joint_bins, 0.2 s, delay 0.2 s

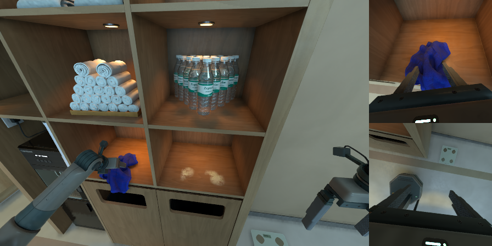R joints -21 114 20 138 -77 72 -125, 383 -384 1074, 0 0 -100, 0 -100 0, 128. L joints 22 47 -16 111 31 -80 35, 671 449 919, 63 11 -77, 17 -98 0, 79. Torso joints 756. Base. Head 6 29. Camera 144 9 1508, 87 9 -48, 10 -99 0

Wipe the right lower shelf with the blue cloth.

128 128 128 128 128 128 128 255 127 126 127 123 126 133 127 157 128 128 128 128 128 128
